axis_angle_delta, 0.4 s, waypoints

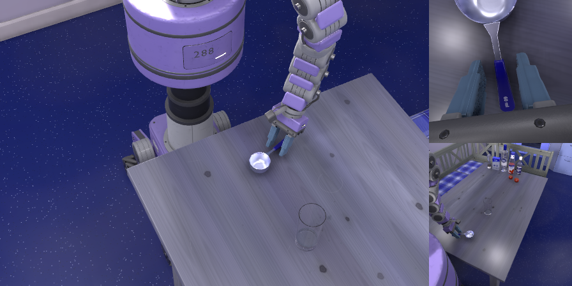R 385 115 762, 14 -35 -93, -92 -40 1, 37. Camera 1305 -509 2260, -54 25 -80, 42 91 0

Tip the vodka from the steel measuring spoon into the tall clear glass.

position: 0.0 0.2 0.3; rotation: -0.71 0.70 -0.05 0.1; gripper: 5.2
